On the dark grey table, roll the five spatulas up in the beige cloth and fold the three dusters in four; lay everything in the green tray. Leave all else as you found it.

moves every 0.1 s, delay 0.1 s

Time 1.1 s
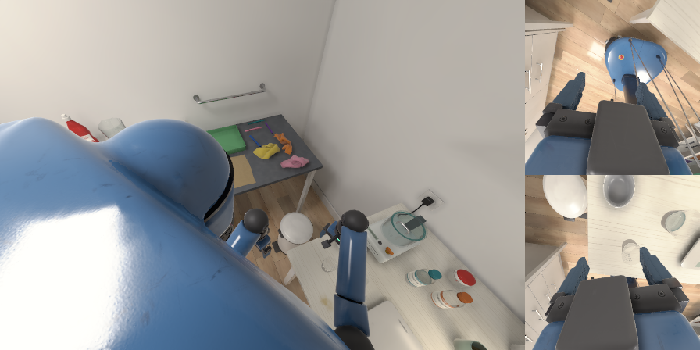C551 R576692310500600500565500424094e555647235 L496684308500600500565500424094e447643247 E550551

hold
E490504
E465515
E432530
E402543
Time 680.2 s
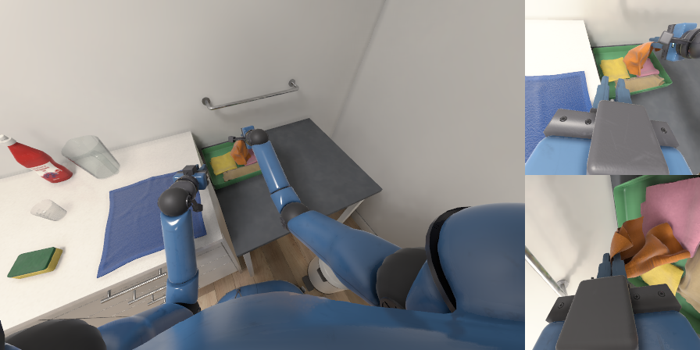C552 R478644426467557575523582448006e528631311 L443627360498546589600500503016e446653249 E490552

hold
hold
hold
hold
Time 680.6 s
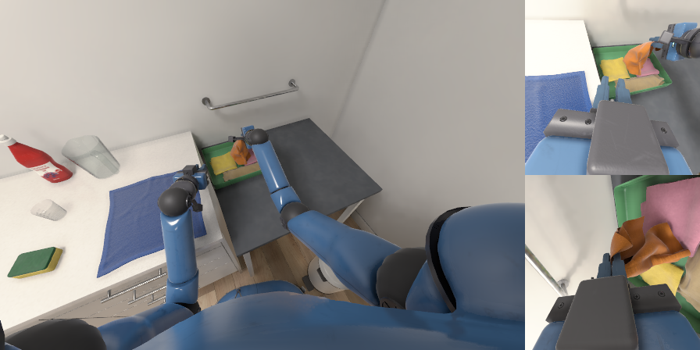C552 R478644426467557575523582448006e528631311 L443627360498546589600500503016e446654249 E490552

hold
hold
hold
hold
hold
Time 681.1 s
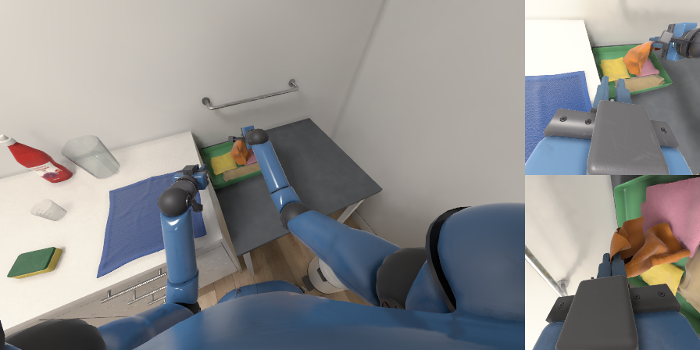C552 R478644426467557575523582448006e528631311 L443627360498546589600500503016e446654249 E490552

hold
hold
hold
hold
hold
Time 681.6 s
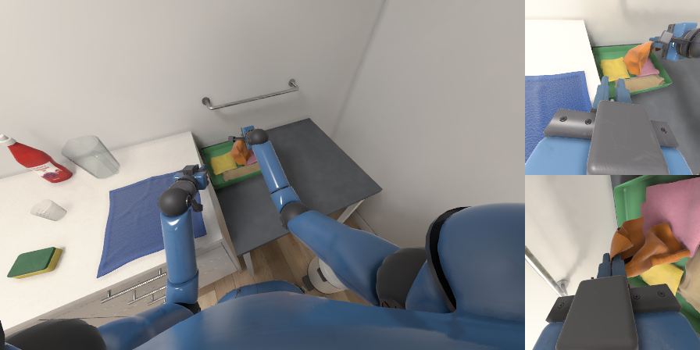C552 R478644426467557575523582448006e528631311 L443627360498546589600500503016e446654249 E490552

hold
hold
hold
hold
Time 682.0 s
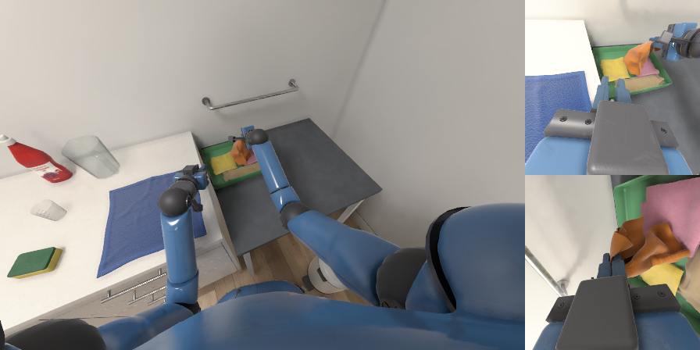C552 R478644426467557575523582448006e528631311 L443627360498546589600500503016e446654249 E490552

hold
hold
hold
hold
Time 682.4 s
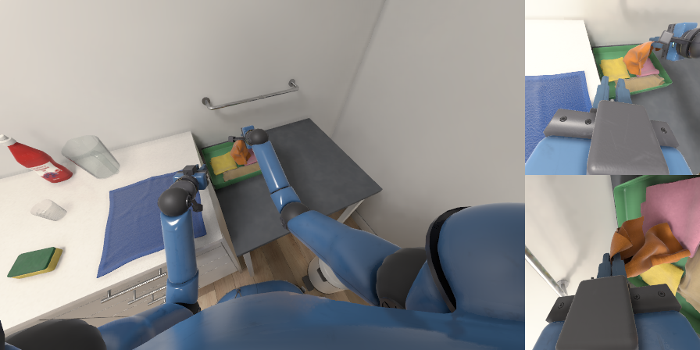C552 R478644426467557575523582448006e528631311 L443627360498546589600500503016e446654249 E490552

hold
hold
hold
hold
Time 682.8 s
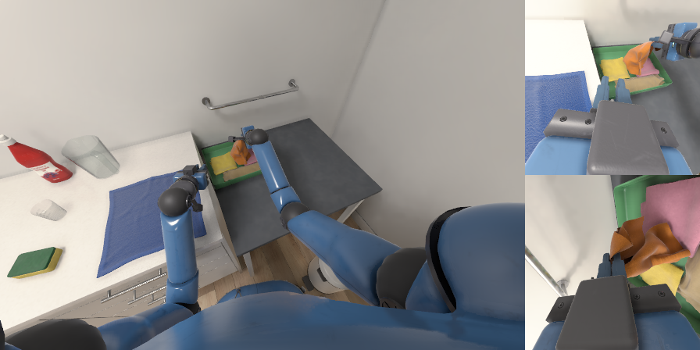C552 R478644426467557575523582448006e528631311 L443627360498546589600500503016e446654249 E490552

hold
hold
hold
hold
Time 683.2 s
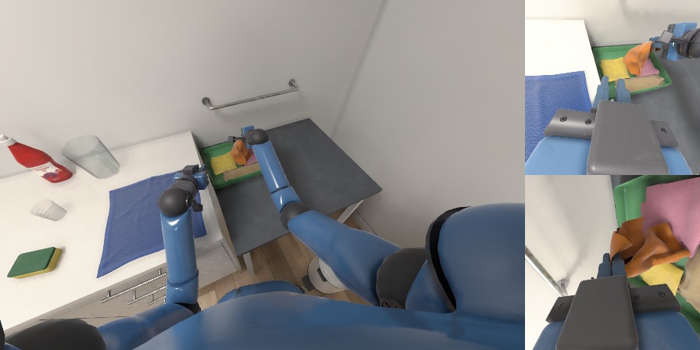C552 R478644426467557575523582448006e528631311 L443627360498546589600500503016e446654249 E490552

hold
hold
hold
hold
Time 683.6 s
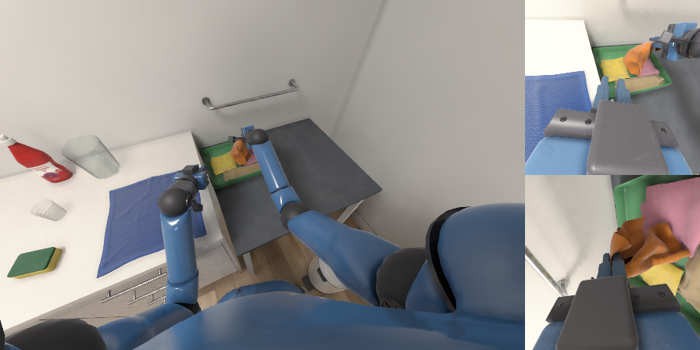C552 R478644426467557575523582448006e528631311 L443627360498546589600500503016e446654249 E490552

hold
hold
hold
hold
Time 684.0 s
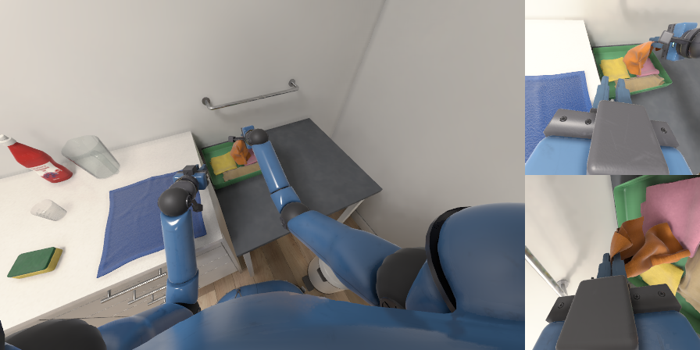C552 R478644426467557575523582448006e528631311 L443627360498546589600500503016e446654249 E490552

hold
hold
hold
hold
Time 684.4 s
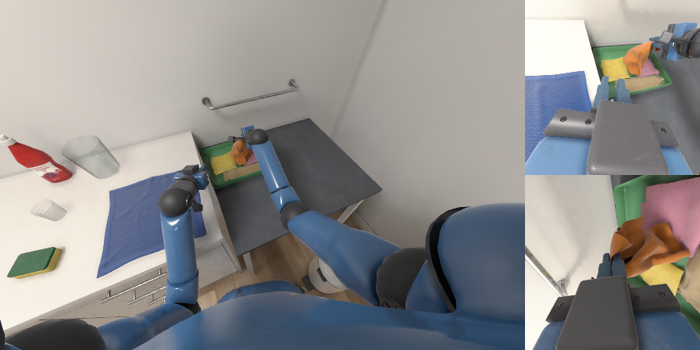C552 R478644426467557575523582448006e528631311 L443627360498546589600500503016e446654249 E490552

hold
hold
hold
hold
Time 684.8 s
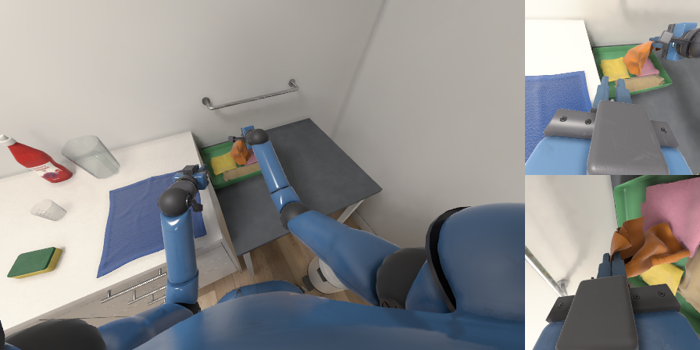C552 R478644426467557575523582448006e528631311 L443627360498546589600500503016e446654249 E490552

hold
hold
hold
hold
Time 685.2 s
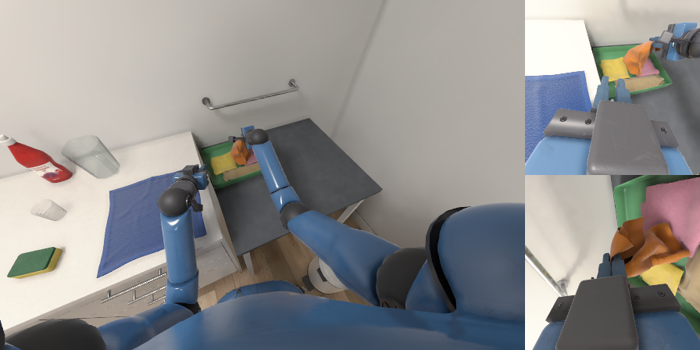C552 R478644426467557575523582448006e528631311 L443627360498546589600500503016e446654249 E490552

hold
hold
hold
hold
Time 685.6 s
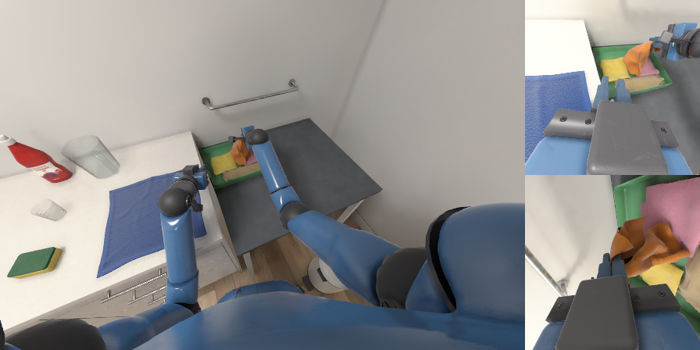C552 R478644426467557575523582448006e528631311 L443627360498546589600500503016e446654249 E490552

hold
hold
hold
hold
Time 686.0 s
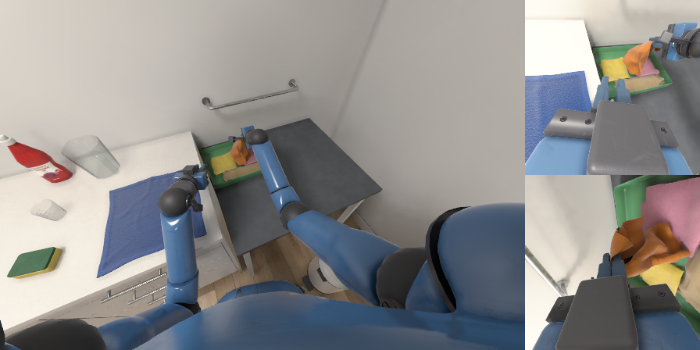C552 R478644426467557575523582448006e528631311 L443627360498546589600500503016e446654249 E490552

hold
hold
hold
hold
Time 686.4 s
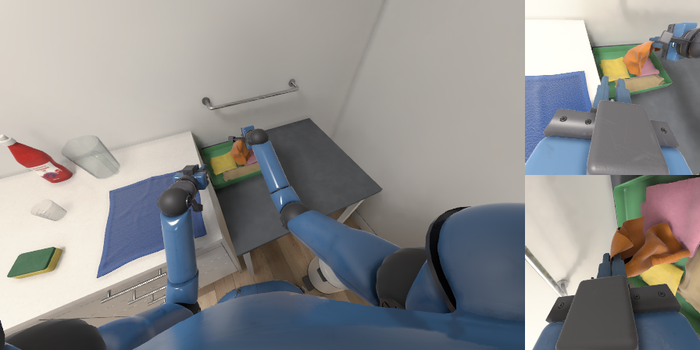C552 R478644426467557575523582448006e528631311 L443627360498546589600500503016e446654249 E490552

hold
hold
hold
hold
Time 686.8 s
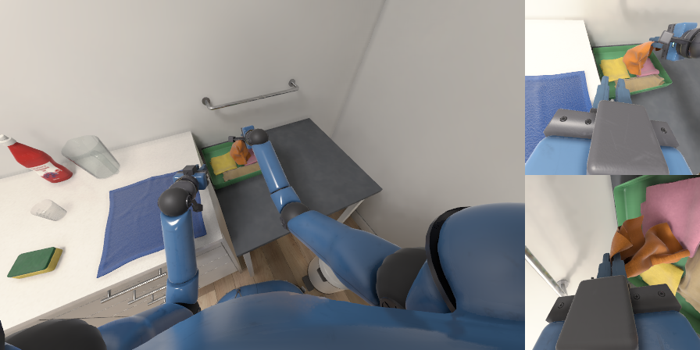C552 R478644426467557575523582448006e528631311 L443627360498546589600500503016e446654249 E490552

hold
hold
hold
hold
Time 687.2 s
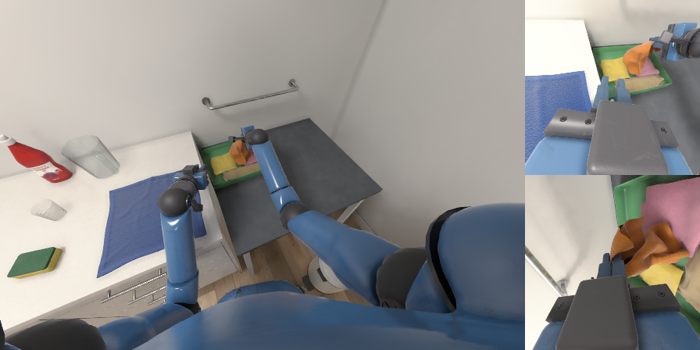C552 R478644426467557575523582448006e528631311 L443627360498546589600500503016e446654249 E490552

hold
hold
hold
hold
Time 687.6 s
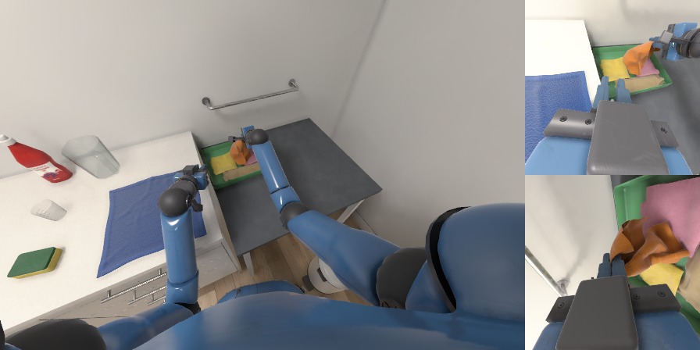C552 R478644426467557575523582448006e528631311 L443627360498546589600500503016e446654249 E490552

hold
hold
hold
hold
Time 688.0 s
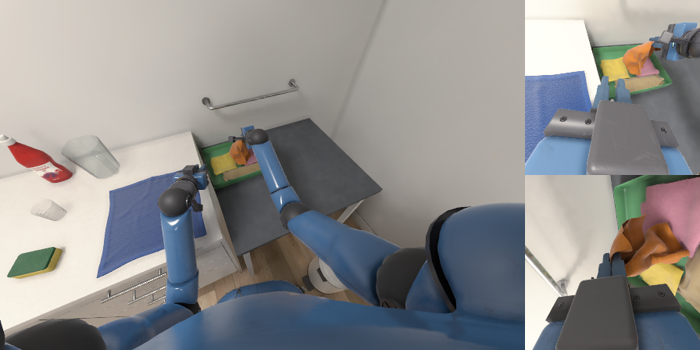C552 R478644426467557575523582448006e528631311 L443627360498546589600500503016e446654249 E490552

hold
hold
hold
hold
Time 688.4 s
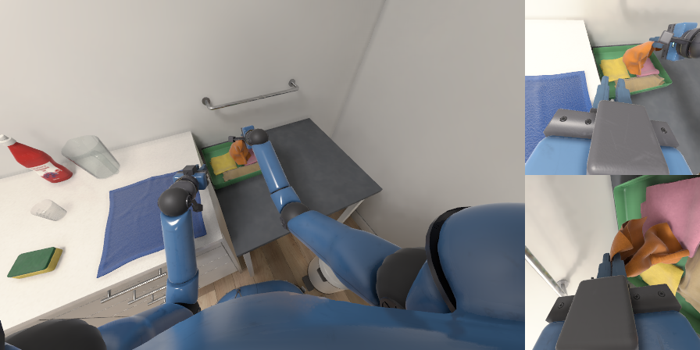C552 R478644426467557575523582448006e528631311 L443627360498546589600500503016e446654249 E490552

hold
hold
hold
hold
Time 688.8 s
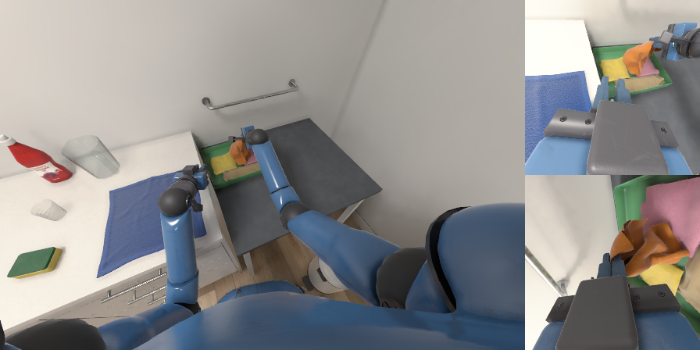C552 R478644426467557575523582448006e528631311 L443627360498546589600500503016e446654249 E490552

hold
hold
hold
hold
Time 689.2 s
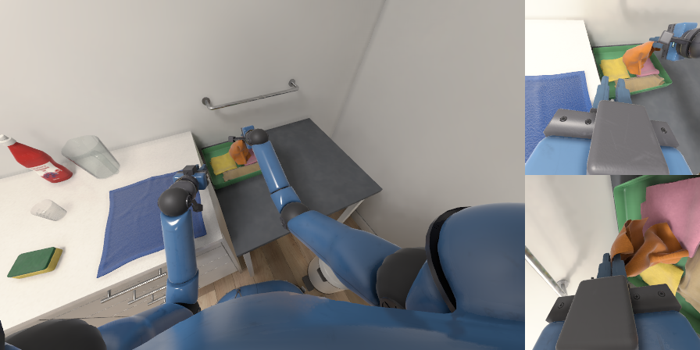C552 R478644426467557575523582448006e528631311 L443627360498546589600500503016e446654249 E490552

hold
hold
hold
hold
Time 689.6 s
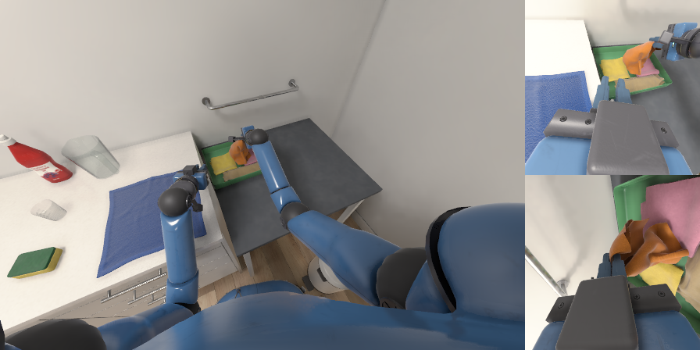C552 R478644426467557575523582448006e528631311 L443627360498546589600500503016e446654249 E490552

hold
hold
hold
hold
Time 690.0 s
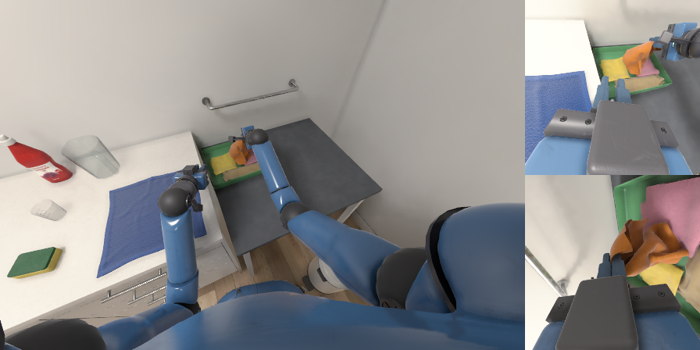C552 R478644426467557575523582448006e528631311 L443627360498546589600500503016e446654249 E490552

hold
hold
hold
hold
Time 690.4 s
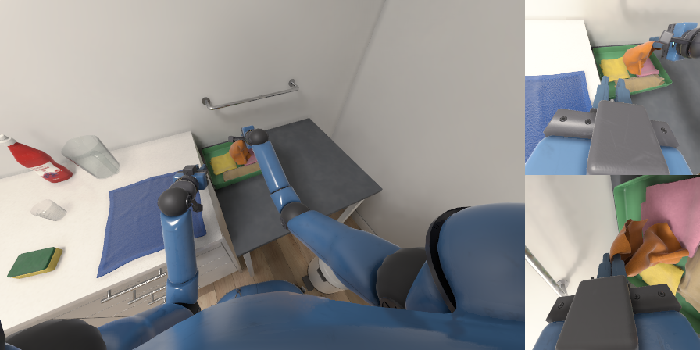C552 R478644426467557575523582448006e528631311 L443627360498546589600500503016e446654249 E490552

hold
hold
hold
hold
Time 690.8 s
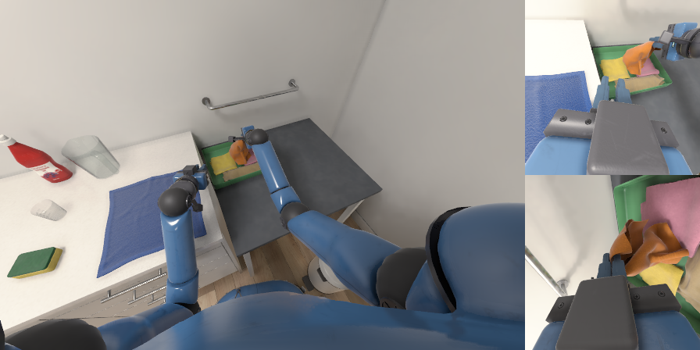C552 R478644426467557575523582448006e528631311 L443627360498546589600500503016e446654249 E490552

hold
hold
hold
hold
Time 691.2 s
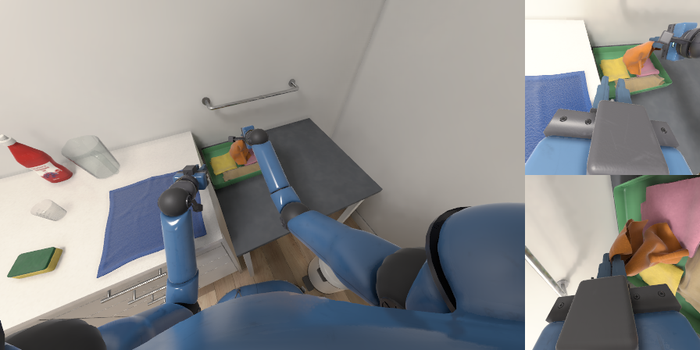C552 R478644426467557575523582448006e528631311 L443627360498546589600500503016e446654249 E490552

hold
hold
hold
hold
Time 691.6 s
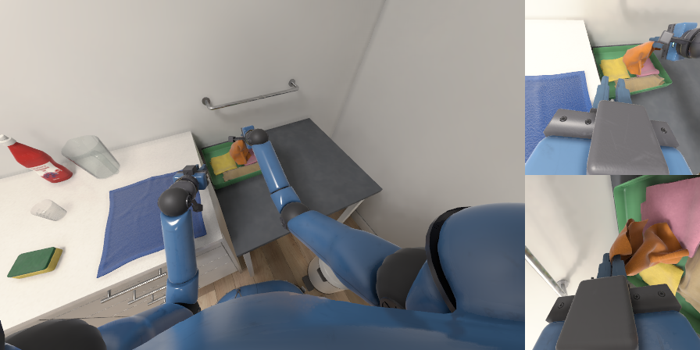C552 R478644426467557575523582448006e528631311 L443627360498546589600500503016e446654249 E490552

hold
hold
hold
hold
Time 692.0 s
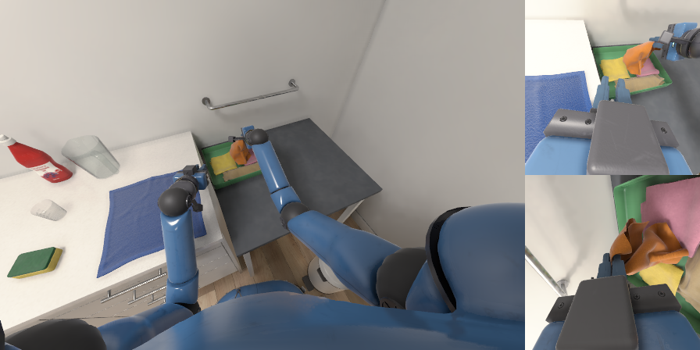C552 R478644426467557575523582448006e528631311 L443627360498546589600500503016e446654249 E490552

hold
hold
hold
hold
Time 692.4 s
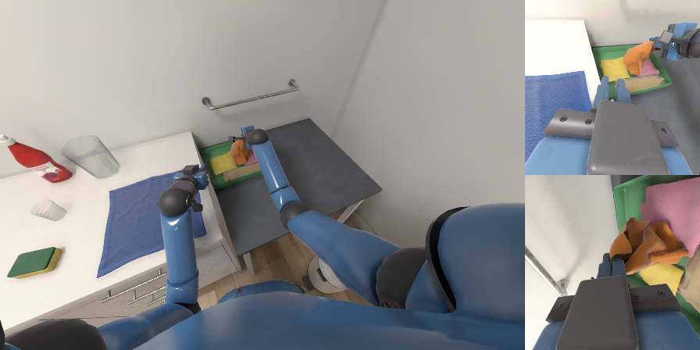C552 R478644426467557575523582448006e528631311 L443627360498546589600500503016e446654249 E490552

hold
hold
hold
hold
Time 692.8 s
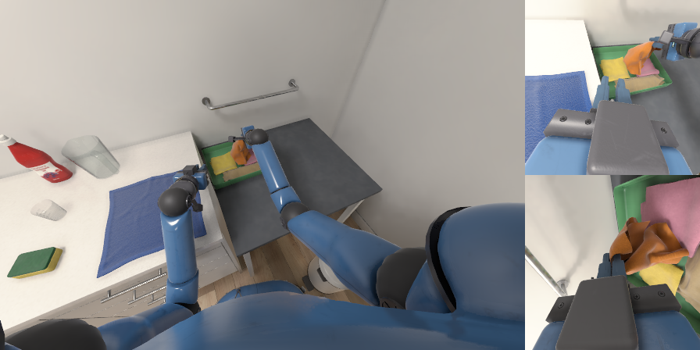C552 R478644426467557575523582448006e528631311 L443627360498546589600500503016e446654249 E490552

hold
hold
hold
hold
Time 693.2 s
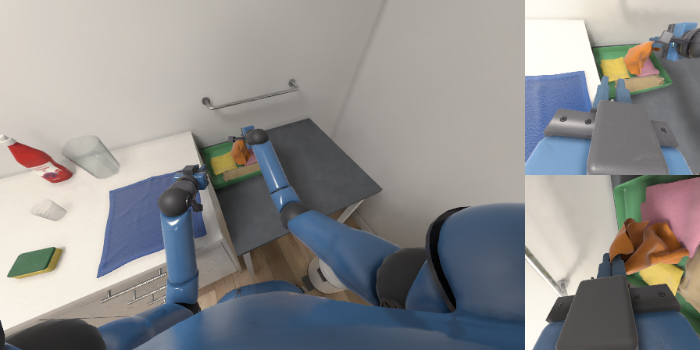C552 R478644426467557575523582448006e528631311 L443627360498546589600500503016e446654249 E490552

hold
hold
hold
hold
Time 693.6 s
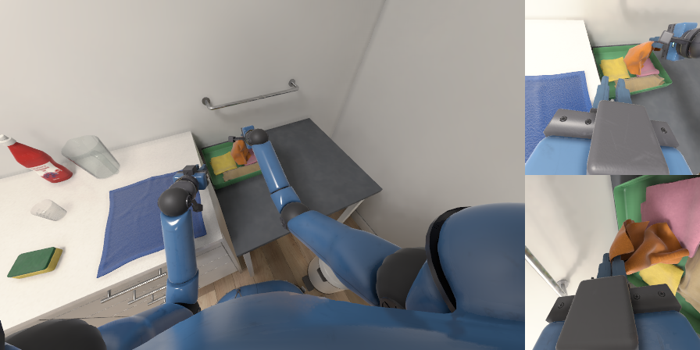C552 R478644426467557575523582448006e528631311 L443627360498546589600500503016e446654249 E490552

hold
hold
hold
hold
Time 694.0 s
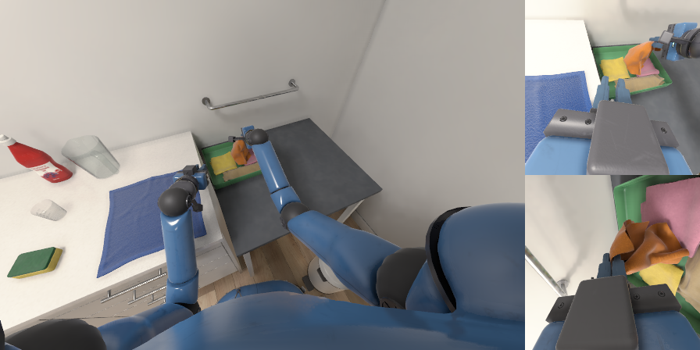C552 R478644426467557575523582448006e528631311 L443627360498546589600500503016e446654249 E490552

hold
hold
hold
hold
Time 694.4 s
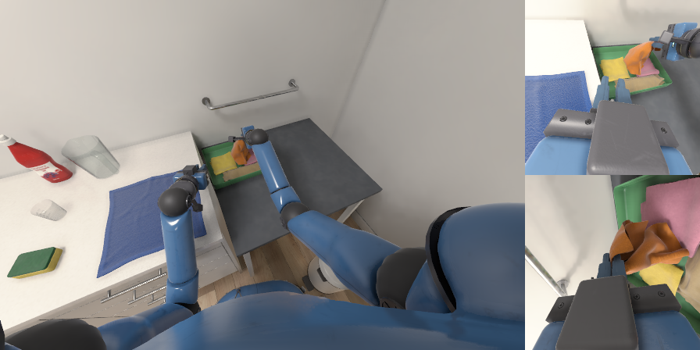C552 R478644426467557575523582448006e528631311 L443627360498546589600500503016e446654249 E490552

hold
hold
hold
hold
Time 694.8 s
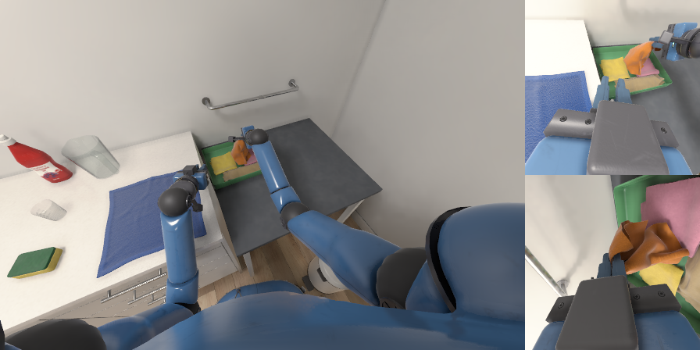C552 R478644426467557575523582448006e528631311 L443627360498546589600500503016e446654249 E490552

hold
hold
hold
hold
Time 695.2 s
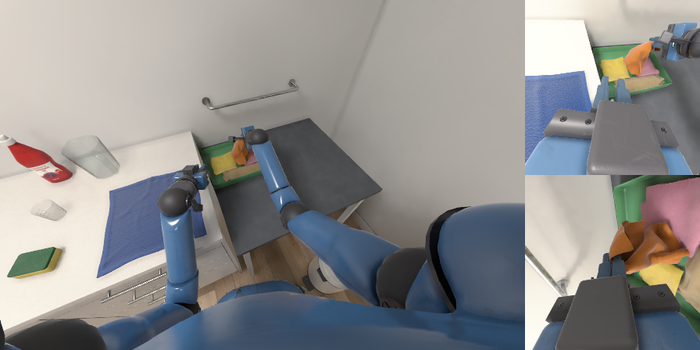C552 R478644426467557575523582448006e528631311 L443627360498546589600500503016e446654249 E490552

hold
hold
hold
hold
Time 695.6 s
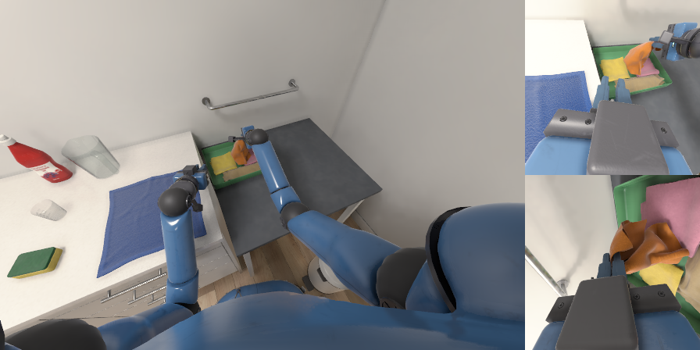C552 R478644426467557575523582448006e528631311 L443627360498546589600500503016e446654249 E490552

hold
hold
hold
hold
